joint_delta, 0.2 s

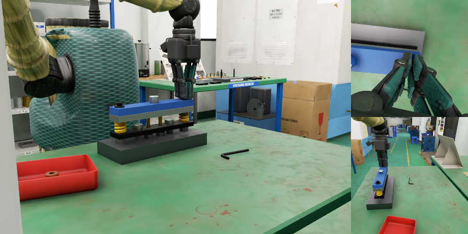R joints 133 25 67 115 -55 -74 83, 575 32 998, 0 0 -100, 12 99 0, 6. Torso joints 475. Base. Camera 1378 -571 1125, -80 57 -19, 58 81 0

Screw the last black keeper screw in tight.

R544481453499537534746494 T499 B500500500
